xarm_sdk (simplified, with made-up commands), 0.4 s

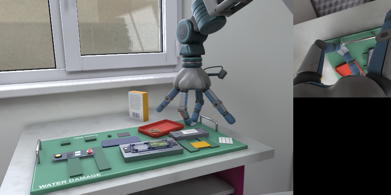R 583 74 29, -1 1 -100, -72 69 1, 20, tips 0 -19 157, 122 0 140, 0 20 156, -123 0 139. Camera -116 274 246, 98 -9 -20, -10 -99 -3
arm.set_servo_cartesian([583.2, 73.6, 29.1, 179.4, -0.2, -133.8])
arm.set_gripper_position(107)
arm.move_thumb(0.0, -19.3, 156.6)
arm.move_index(122.4, 0.0, 139.7)
arm.move_middle(0.0, 19.9, 156.5)
arm.move_ring(-122.6, 0.0, 139.4)

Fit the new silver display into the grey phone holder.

arm.set_servo_cartesian([583.3, 73.7, 26.5, 179.4, -0.2, -133.8])
arm.set_gripper_position(86)
arm.move_thumb(0.0, -17.0, 156.3)
arm.move_index(120.0, 0.0, 142.0)
arm.move_middle(0.0, 17.5, 155.7)
arm.move_ring(-119.6, 0.0, 141.9)
